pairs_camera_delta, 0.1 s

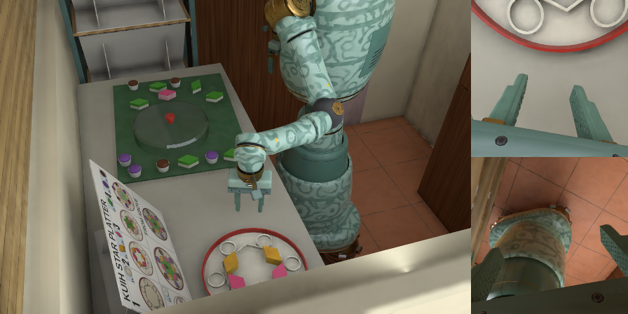R 180 -394 1981, -1 74 67, 56 -55 62, 110. L 37 136 1277, 0 75 66, -100 -4 5, 50. Base. Camera 1034, 0 -74 -67

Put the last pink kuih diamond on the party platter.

L: position x=-25 y=-38 z=+34 rotation rx=+1.0 ry=+5.9 rz=+5.4 | base forward=+0 left=+0 turn_left=+0.0
